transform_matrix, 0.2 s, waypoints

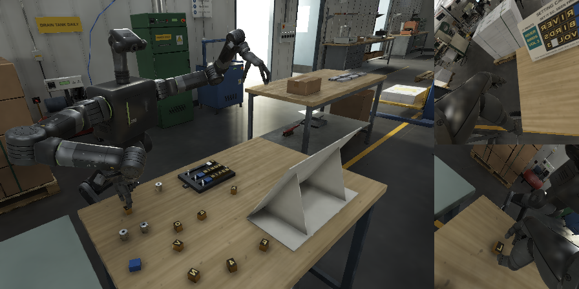R 324 -359 52, 0 0 -100, -94 33 0, 25, tips 15 20 124, 15 74 126, 6 44 74, -10 40 66, -21 39 60. L 540 338 357, 0 0 -100, -100 1 0, 96, tips 15 12 123, 21 -106 124, 4 -106 125, -13 -107 122, -28 -104 102. Base. Camera 980 -852 612, -44 79 -42, 88 47 -4
right matrix: -0.328 -0.945 -0.002 0.324 -0.945 0.328 -0.003 -0.359 0.003 0.001 -1.000 0.052; gripper: 0.025; thumb: 0.015 0.020 0.124; index: 0.015 0.074 0.126; middle: 0.006 0.044 0.074; ring: -0.010 0.040 0.066; little: -0.021 0.039 0.060
left matrix: -0.008 -1.000 0.001 0.540 -1.000 0.008 0.003 0.338 -0.003 -0.001 -1.000 0.357; gripper: 0.096; thumb: 0.015 0.012 0.123; index: 0.021 -0.106 0.124; middle: 0.004 -0.106 0.125; ring: -0.013 -0.107 0.122; little: -0.028 -0.104 0.102
base: 0.000 0.000 0.000

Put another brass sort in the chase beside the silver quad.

right matrix: -0.331 -0.944 -0.002 0.324 -0.944 0.331 -0.002 -0.358 0.002 0.001 -1.000 0.051; ring: -0.010 0.040 0.065
left matrix: -0.009 -1.000 0.002 0.540 -1.000 0.009 0.002 0.338 -0.002 -0.002 -1.000 0.357
